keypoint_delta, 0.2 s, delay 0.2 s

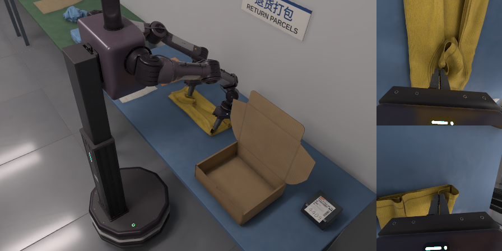R 192 1217 1231, -37 88 -28, -70 -47 -54, 3. L 54 1208 1510, -20 97 -16, -77 -26 -59, 2. Base. Camera 2042, 2 70 71, 100 -4 0

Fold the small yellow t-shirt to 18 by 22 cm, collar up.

R499500500514508509487490489 L500501500485494487515505511 B500500500
